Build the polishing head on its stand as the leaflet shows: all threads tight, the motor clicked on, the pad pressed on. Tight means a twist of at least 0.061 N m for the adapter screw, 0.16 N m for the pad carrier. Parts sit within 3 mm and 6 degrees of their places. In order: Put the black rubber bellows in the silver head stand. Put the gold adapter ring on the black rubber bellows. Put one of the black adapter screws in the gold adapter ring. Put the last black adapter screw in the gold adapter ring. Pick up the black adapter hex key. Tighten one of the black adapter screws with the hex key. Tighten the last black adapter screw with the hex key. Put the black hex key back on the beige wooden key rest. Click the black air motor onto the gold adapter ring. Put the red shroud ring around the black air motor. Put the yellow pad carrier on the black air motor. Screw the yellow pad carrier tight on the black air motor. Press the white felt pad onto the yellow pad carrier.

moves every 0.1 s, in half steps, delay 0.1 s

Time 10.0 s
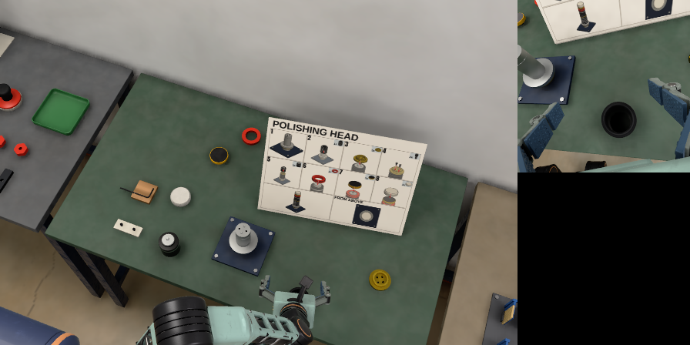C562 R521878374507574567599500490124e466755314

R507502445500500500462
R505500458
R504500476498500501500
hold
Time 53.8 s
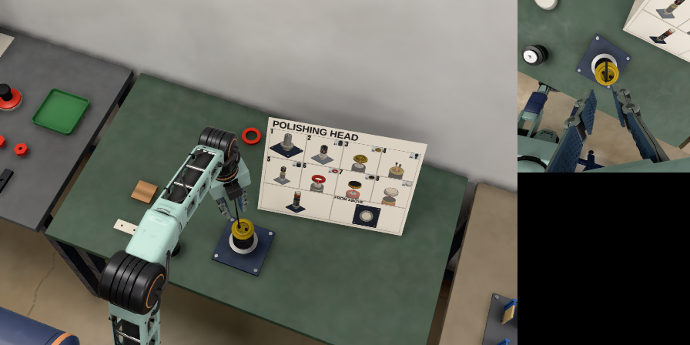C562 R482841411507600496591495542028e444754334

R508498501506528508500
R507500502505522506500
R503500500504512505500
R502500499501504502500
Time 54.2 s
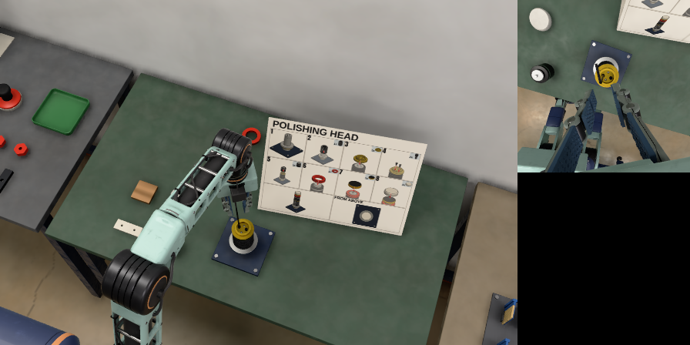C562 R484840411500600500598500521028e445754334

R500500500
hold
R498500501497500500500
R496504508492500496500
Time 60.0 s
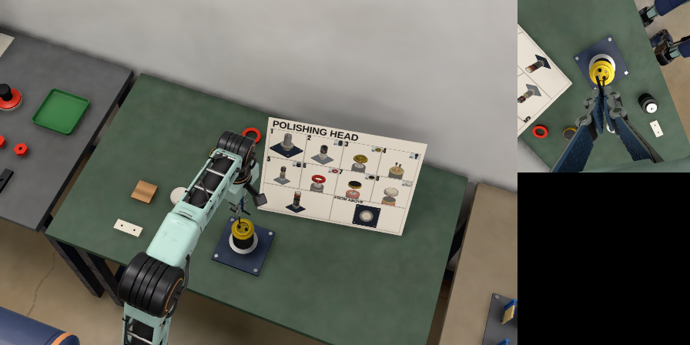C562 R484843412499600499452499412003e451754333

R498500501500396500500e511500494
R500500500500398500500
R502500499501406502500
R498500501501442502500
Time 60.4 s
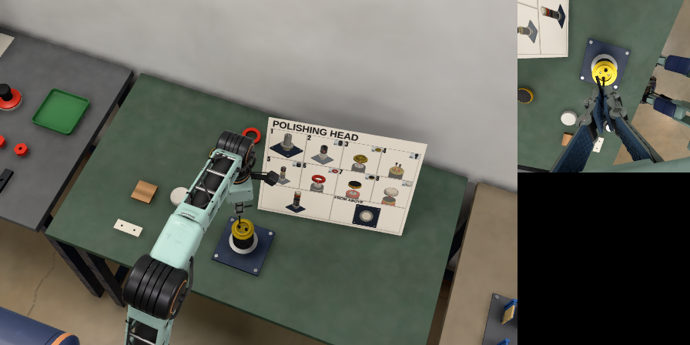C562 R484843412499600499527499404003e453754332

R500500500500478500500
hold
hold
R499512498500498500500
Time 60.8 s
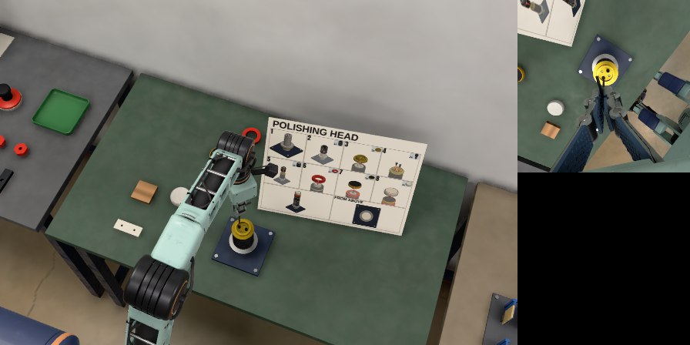C562 R484843412499600499544500410003e454754332

R497524500500496500500
R498524501
R500518500500498500500
R500512500
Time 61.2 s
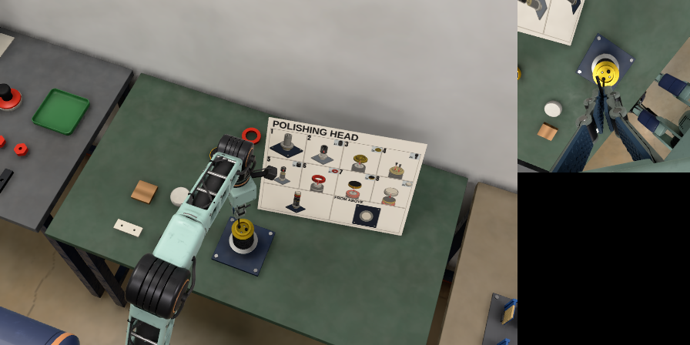C562 R483847412499600499546500411003e454755333

R500510500
R500508500
R500506500500508500500
R500504500500546500500
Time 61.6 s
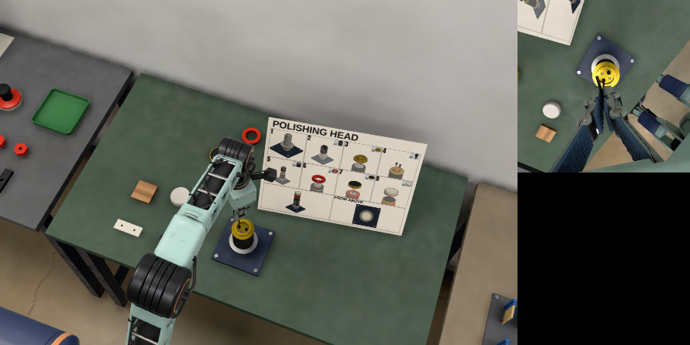C562 R483849412499600499545500411003e455755333

R500504500500586500500
R500504500500606500500
R500504500500608500500
R500504500500608500500
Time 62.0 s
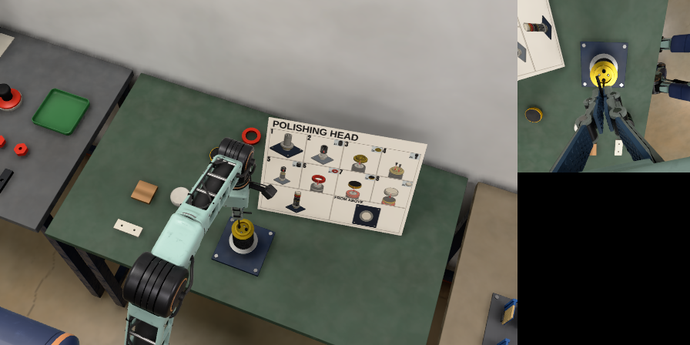C562 R483849412499600500483499401003e453755333

R500504500500610500500
R500504500498608501500
R499504498498610501500
R499504498500608500500
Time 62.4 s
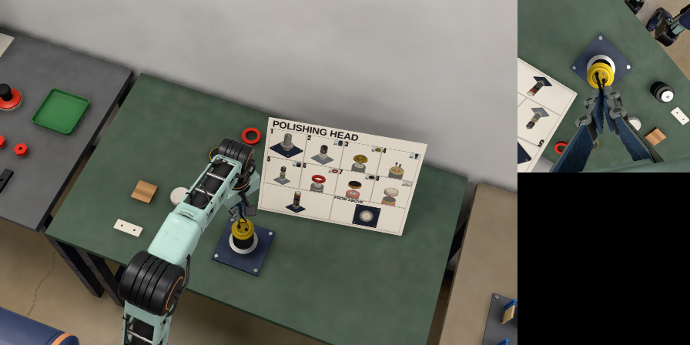C562 R484849412499600500416499446003e452754334

R499504498500608500500
R500504500498610501500
R500504500498610501500
R500504500498610501500
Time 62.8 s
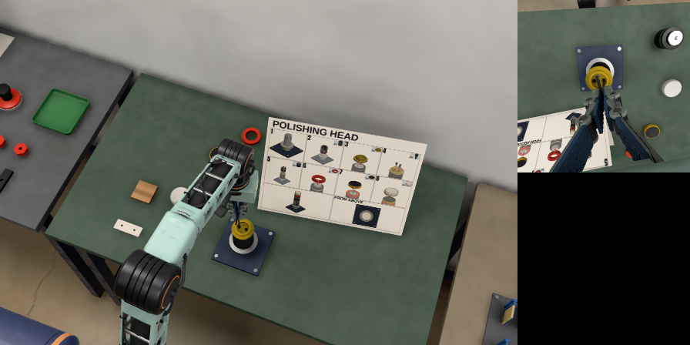C562 R484849412499600500403499525003e450754335

R499504498500608500500
R499504498500608500500
R499504498498608501500
R500504500498608501500
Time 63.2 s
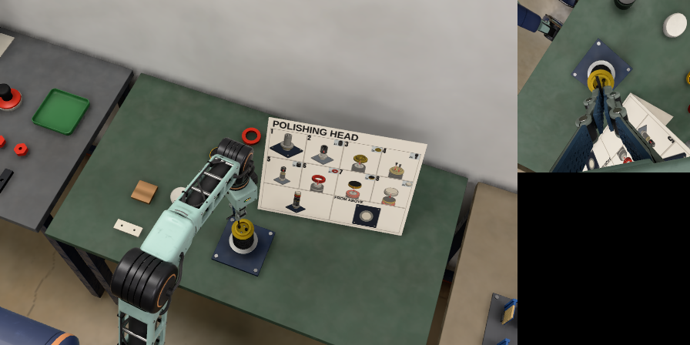C562 R484849412500600500444500583003e448754335

R498504501498610501500
R497504500500610500500
R499504498500610500500
R500504500500610500500
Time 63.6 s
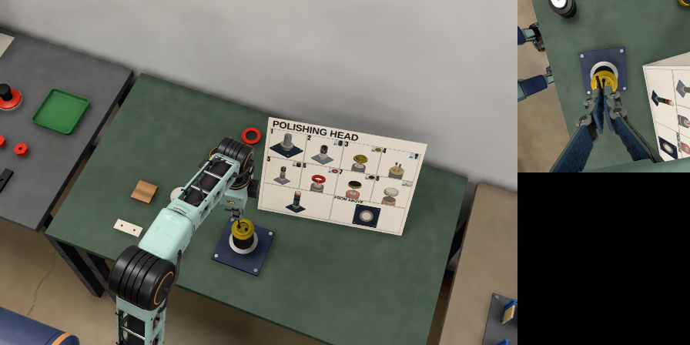C562 R484849412500600499532501595003e447754336

R500504500500608500500
R500504500500610500500
R500504500500610500500
R500504500500610500500
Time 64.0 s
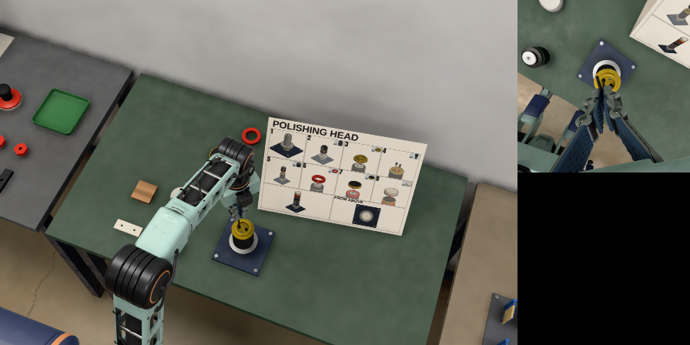C562 R484850412499600499592501540003e446754337

R498502501500598500500
R500490500
R500478500500500500500
R500472500500474500500
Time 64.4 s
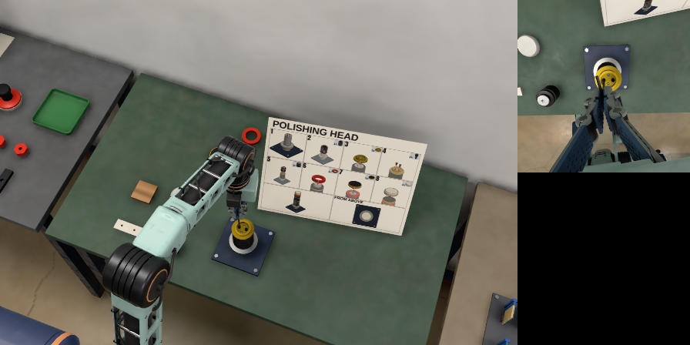C562 R484848412499600499599501489003e444754337

R500474500500460500500
R500484500500434500500
R500494500500410500500
R500500500498402501500
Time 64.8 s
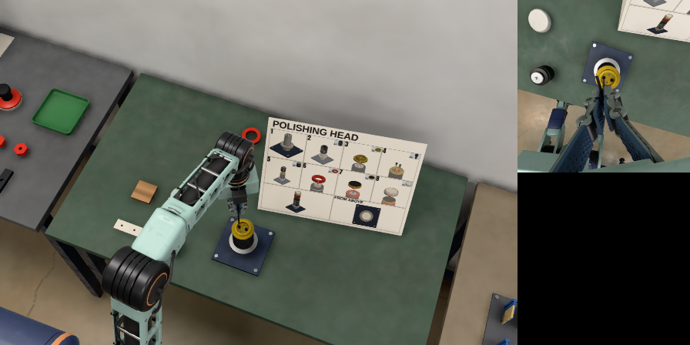C562 R483844412499600500595501531003e444754336

R500500500498400501500
R500500500501398502500
R500500500501396502500
R500500500500398500500
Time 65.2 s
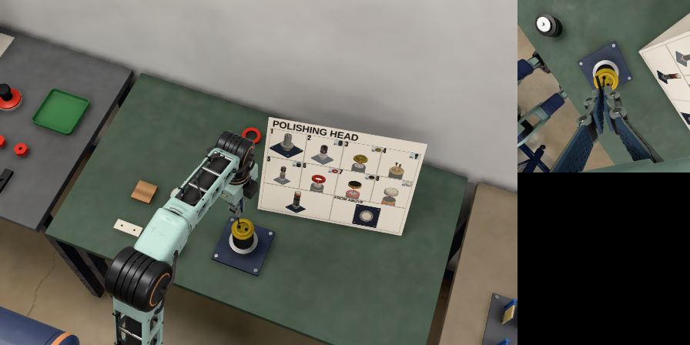C562 R483844412499600499547501588003e446754336

R498500501500398500500e511500494
R500500500500398500500
R502500499501400502500
R498500501501398502500
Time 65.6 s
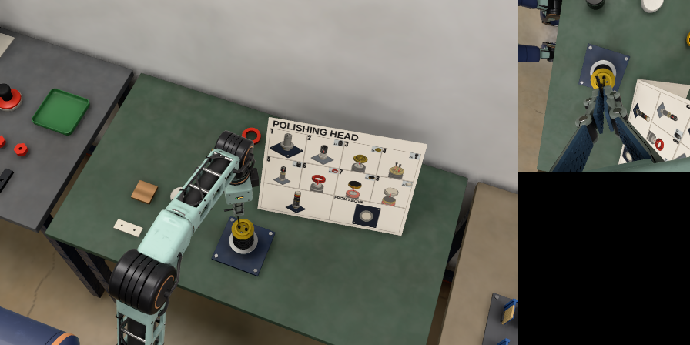C562 R483844412499600499471500596003e447754334

R500500500500398500500
R500500500500398500500
R500500500500396500500
R502500499500398500500
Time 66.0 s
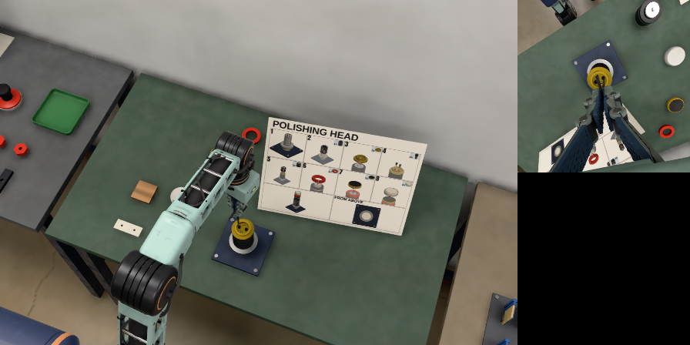C562 R483844412499600500412499547003e448754334

R500500500500400500500
R500500500500400500500
R500498500500398500500
R500498500500398500500
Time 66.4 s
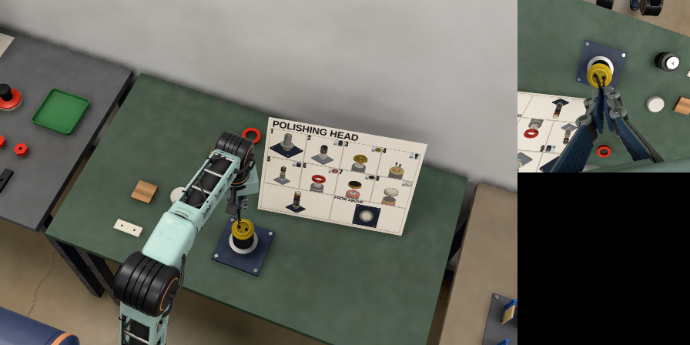C562 R483844412499600499404499472003e449754333

R500500500500398500500
R500500500500398500500
R500500500500398500500
R502500499500400500500
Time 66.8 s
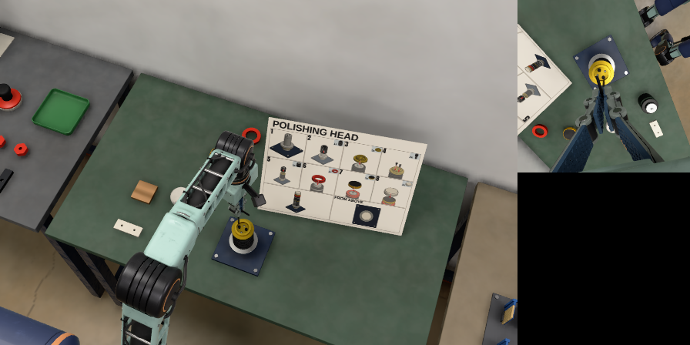C562 R483843412499600499452499412003e450754333

R500500500500396500500
R500500500500398500500
R500500500501406502500
R500500500501440502500
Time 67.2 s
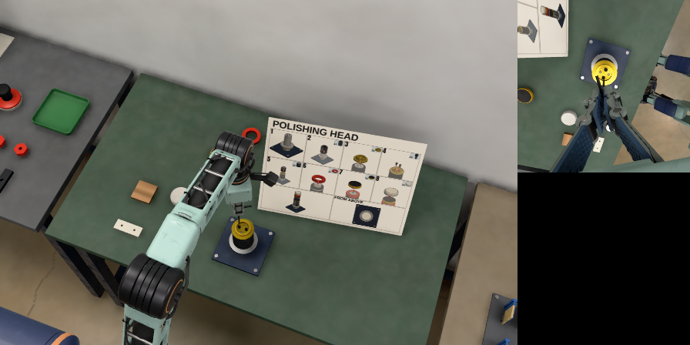C562 R483843412499600499528499404003e452754333

hold
hold
hold
R500512500500496500500
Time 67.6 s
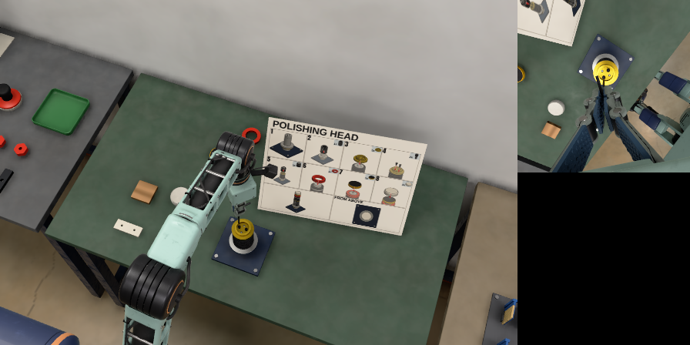C562 R484843412499600500543500410003e452754332

R501524502500494500500
R501524502
R500518500
R499512498
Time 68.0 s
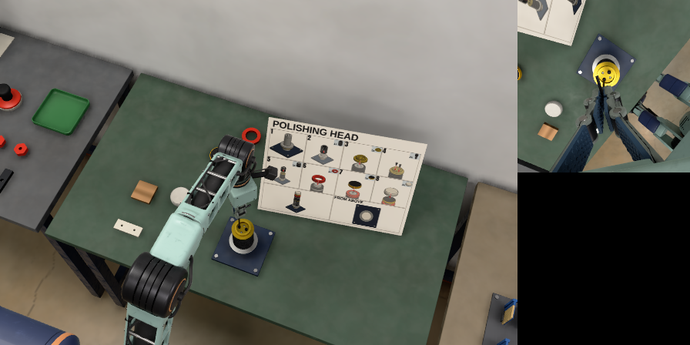C562 R484848412499600500546500411003e453754333

R500508500
R500508500
R500508500500508500500
R500504500500546500500
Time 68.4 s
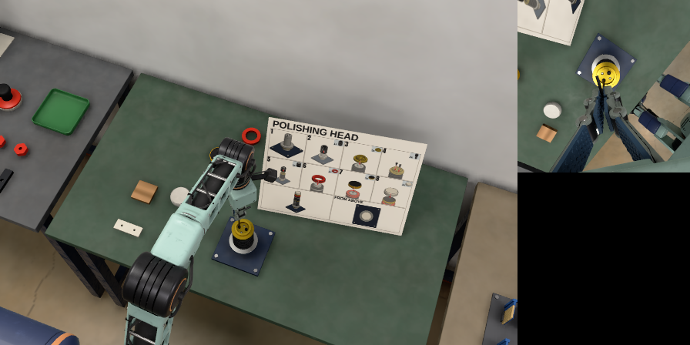C562 R484849412499600500546500411003e453755333

R500504500499586498500
R500504500499604498500
R500504500500606500500
R500504500500608500500
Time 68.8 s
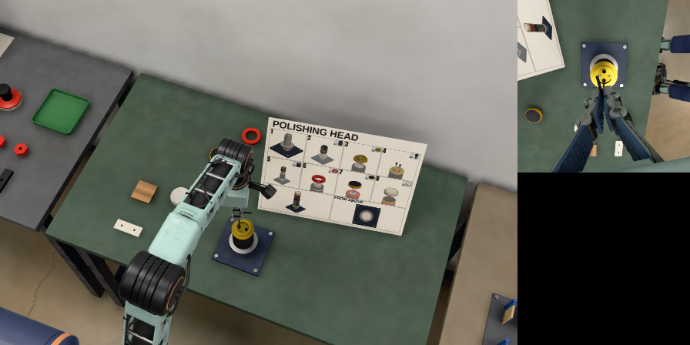C562 R483850412499600500484499401003e452755334

R500504500498610501500
R500504500498610501500
R499504498500610500500
R499504498500610500500
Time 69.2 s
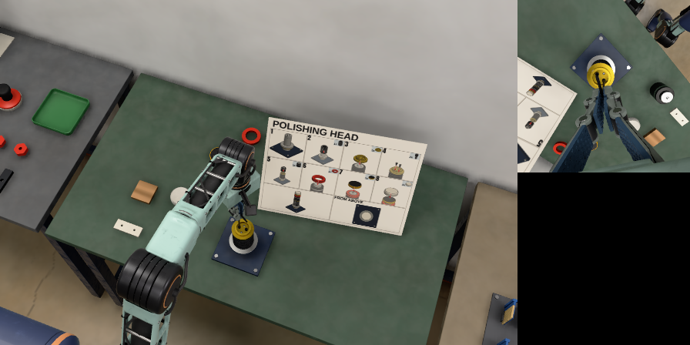C562 R484850412499600499416499445003e451755335

R497504500500610500500
R498504501498610501500
R498504501498608501500
R499504498500610500500
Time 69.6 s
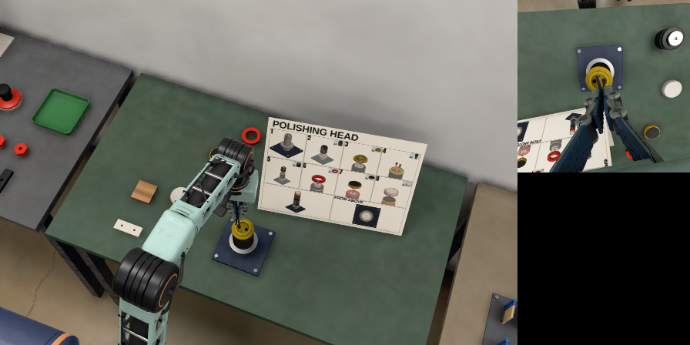C562 R484850412499600499403499525003e449754335

R499504498500608500500
R497504500500610500500
R498504501498610501500
R498504501500608500500
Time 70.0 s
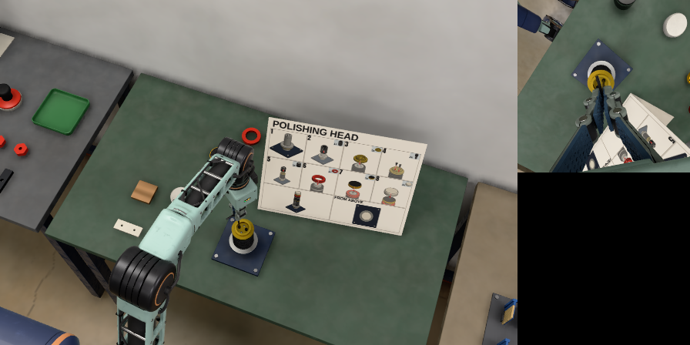C562 R483850412500600499453500588003e447754336

R497504500500610500500
R497504500500610500500
R500504500501608502500
R500504500501608502500
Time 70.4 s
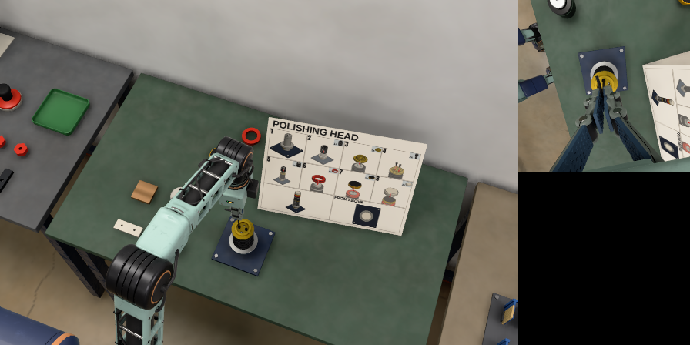C562 R483850412500600499532501595003e446754337

R498504501500610500500e501500502
R498504501500608500500
R500502500500608500500
R498502501500608500500
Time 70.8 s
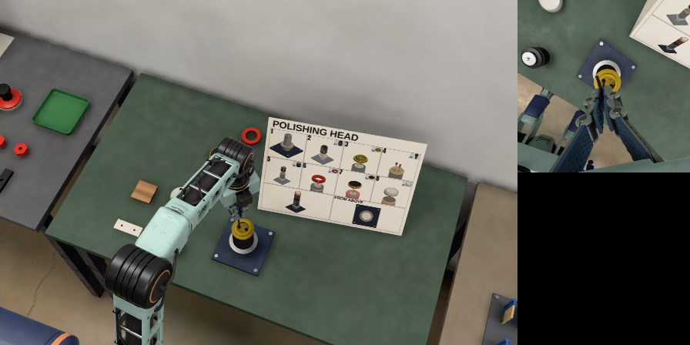C562 R484850412499600499592501540003e446754337

R498502501500598500500
R500490500500552500500
R500478500500500500500
R500470500500472500500
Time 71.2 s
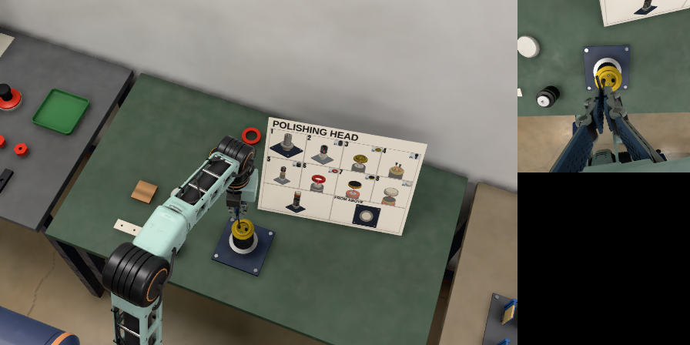C562 R484848412499600499599501489003e444755338

R500474500500458500500
R500484500500434500500
R500494500500410500500
R500500500498400501500
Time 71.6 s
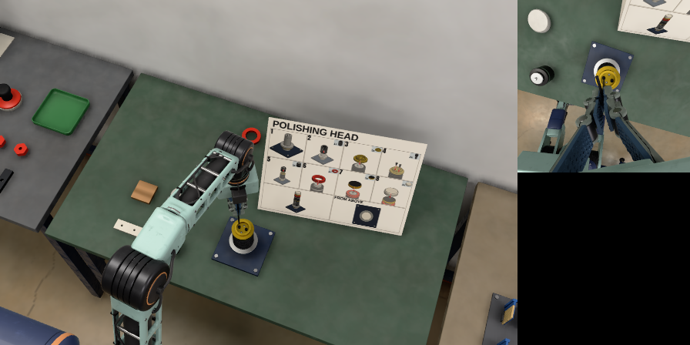C562 R483844412500600499595501530003e444754336

R500500500500398503500
R500500500501398502500
R500500500501398502500
R499500498500398500500
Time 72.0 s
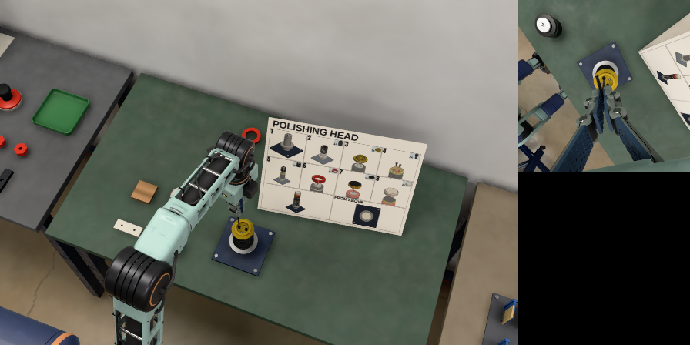C562 R483844412499600499546501589003e446754336

R500500500500398500500
R500500500500398500500
R500500500500398500500
R500500500500400500500
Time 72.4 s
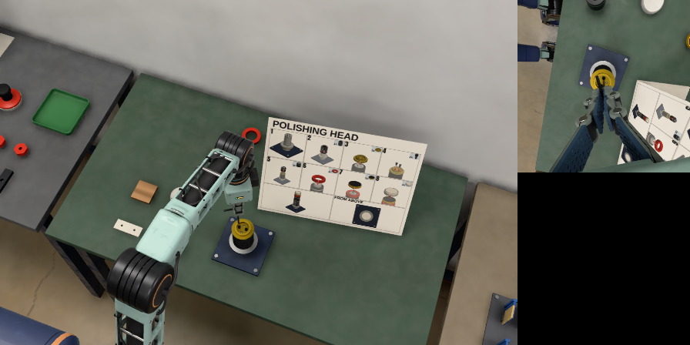C562 R483844412499600499471500596003e447754335

R500498500501398502500
R500500500501398502500
R500500500500398500500
R502500499500398500500
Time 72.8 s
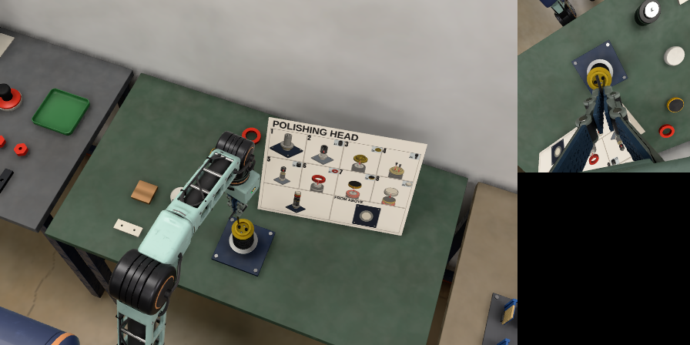C562 R483844412499600500412499547003e448754334

R500500500500398500500
R500500500500398500500
R500500500500398500500
R500500500500398500500
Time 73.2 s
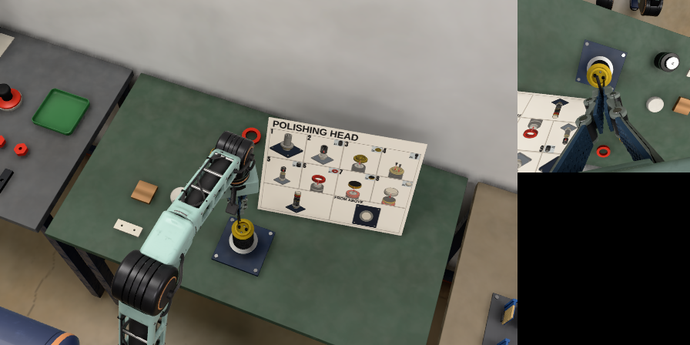C562 R483844412499600499404499471003e449754334

R502500499500400500500
R500498500500400500500
R500498500500398500500
R500500500500398500500
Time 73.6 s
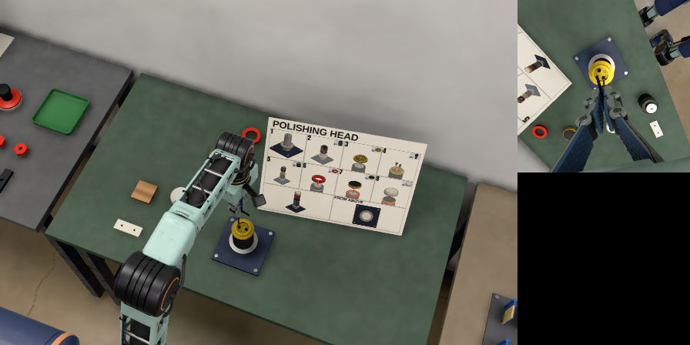C562 R483843412499600499452499412003e450754334

R500500500500398500500
R501500502501396502500
R501500502501404502500
R500500500500442500500
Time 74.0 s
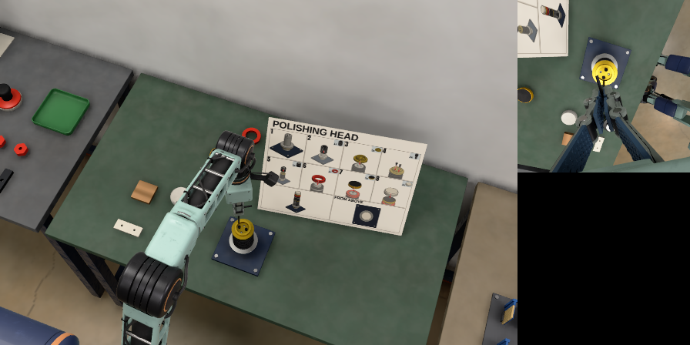C562 R484843412499600499527500404003e451754333

R500500500500480500500
R498500501500496500500
R500500500
R500502500
R500512500500498500500
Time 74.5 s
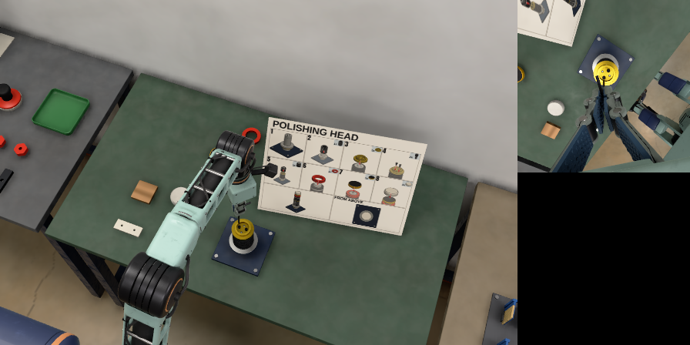C562 R484843412499600499544500410003e451754333

R500524500500496500500
R500524500
R500518500
R500512500
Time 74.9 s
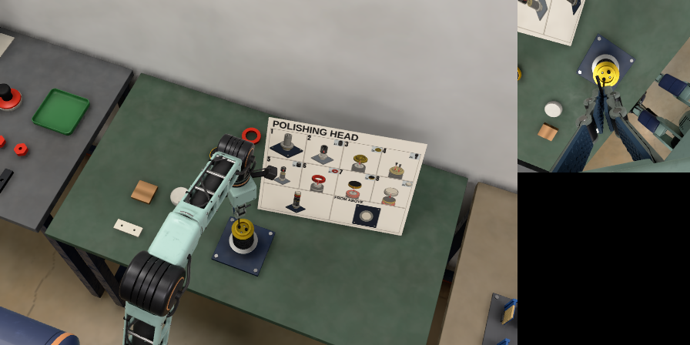C562 R484847412499600499545500411003e452754334

R500508500
R500508500
R500508500500508500500
R500504500500546500500
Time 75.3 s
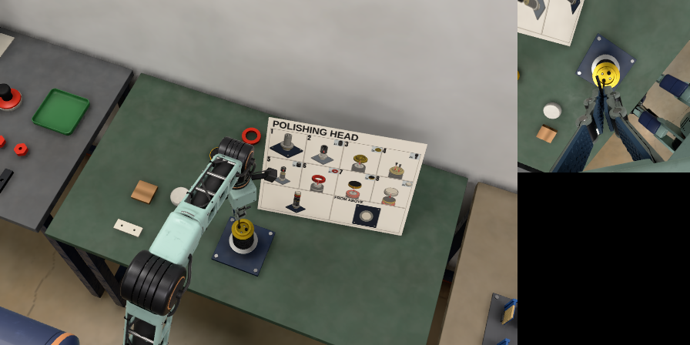C562 R484850412499600499545500411003e452755334

R500504500500586500500
R500504500500604500500
R499504498500608500500
R499504498500610500500
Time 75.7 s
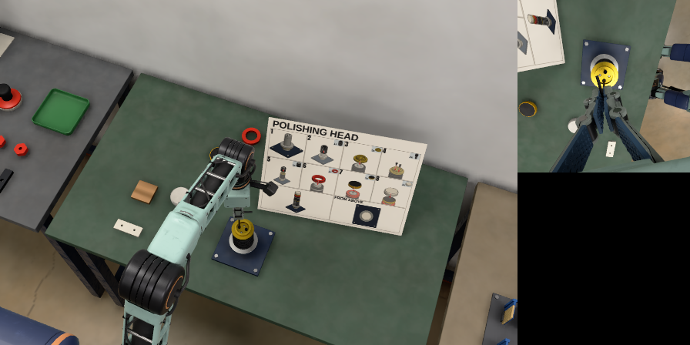C562 R484850412499600499493499400003e451755335

R499504498498608501500
R499504498498608501500
R497504500500608500500
R497504500500608500500
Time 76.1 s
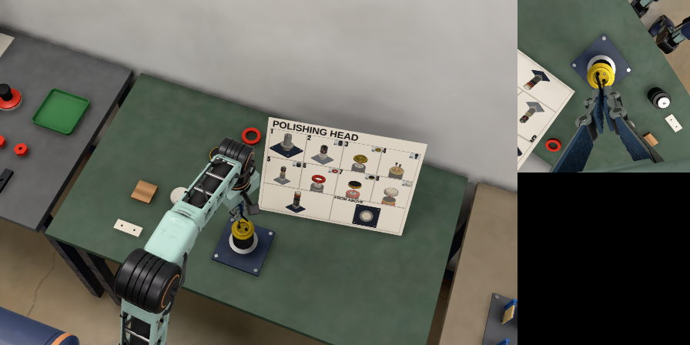C562 R484850412499600499422499437003e450754335

R497504500498608501500
R499504498498608501500
R499504498500608500500
R497504500500608500500
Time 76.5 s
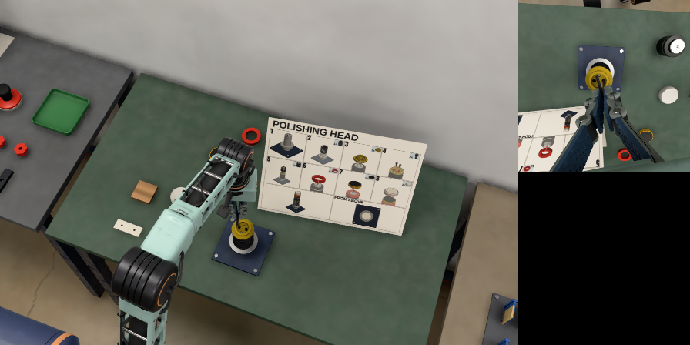C562 R483850412499600499400499505003e448754336

R497504500498610501500
R498504501498608501500
R497504500500608500500
R497504500500608500500
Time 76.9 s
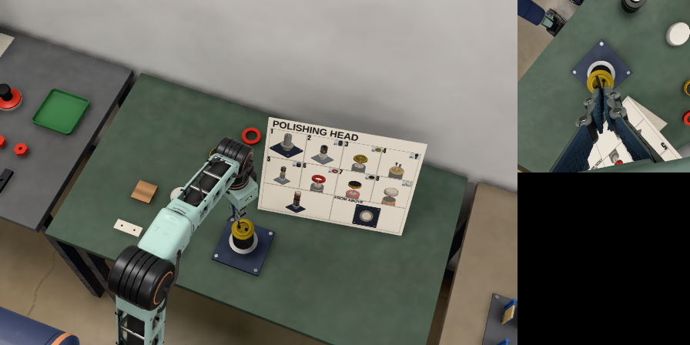C562 R483850412500600499444500583003e447754337

R498504501501608502500
R498504501501610502500
R498504501500610500500
R498504501500610500500
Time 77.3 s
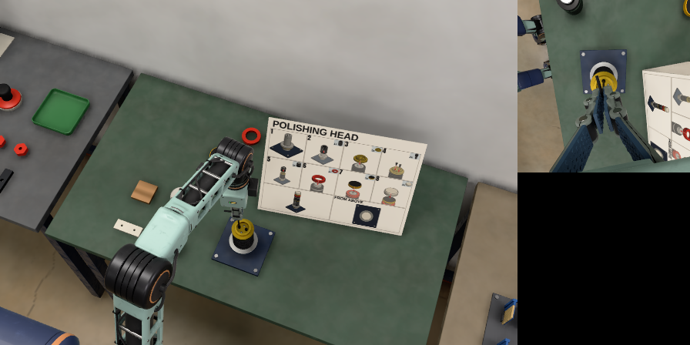C562 R483850412500600500522501598003e445754337

R500504500500608500500
R500504500501608502500
R500504500500610500500
R500504500500610500500
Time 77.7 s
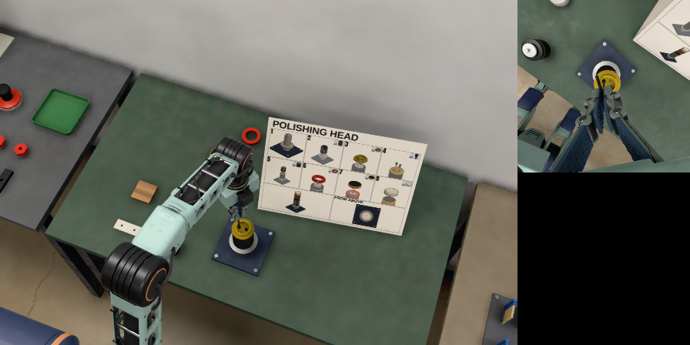C562 R483850412500600499581501559003e444755338

R500502500500600500500
R500492500
R500478500498498501500
R500470500498472501500
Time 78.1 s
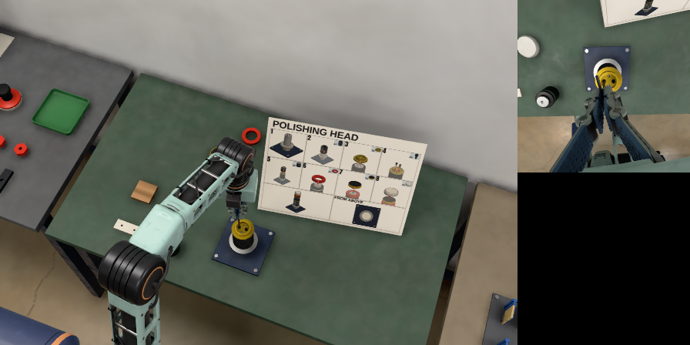C562 R483850412500600500599500488003e442755339

R500474500500460500500
R500484500500434500500
R499494498500412500500
R500500500501402502500
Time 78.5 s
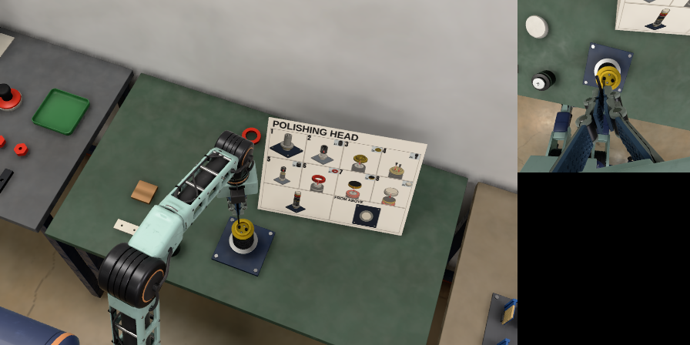C562 R483844412499600499597501522003e443754337

R500500500501398502500
R500500500500398500500
R499500498500396500500
R499500498500398500500
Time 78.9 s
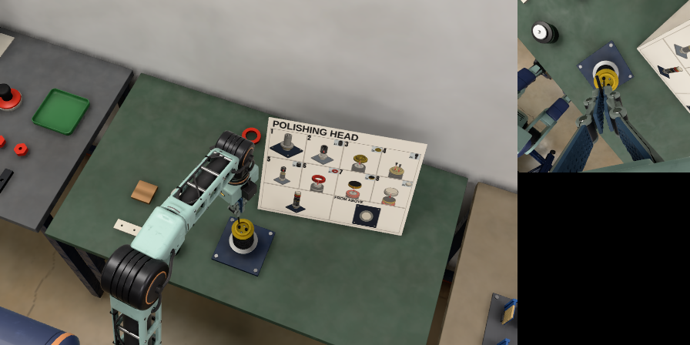C562 R483844412499600499555501583003e444754336

R499500498500400500500
R500500500500398500500
R500500500498398501500
R502500499500396503500
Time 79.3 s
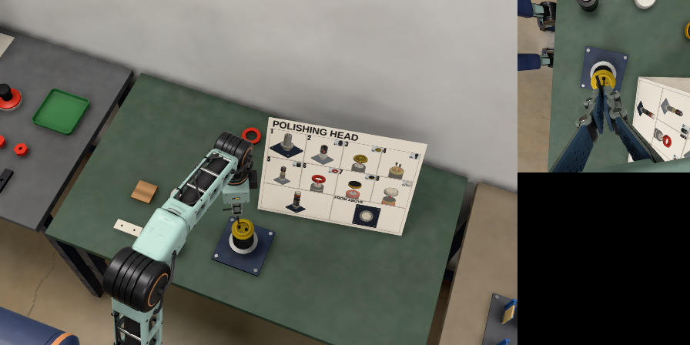C562 R483844412499600500481500598003e445754335

R502500499501398502500
R500498500500400500500
R500498500500400500500
R500500500500398500500
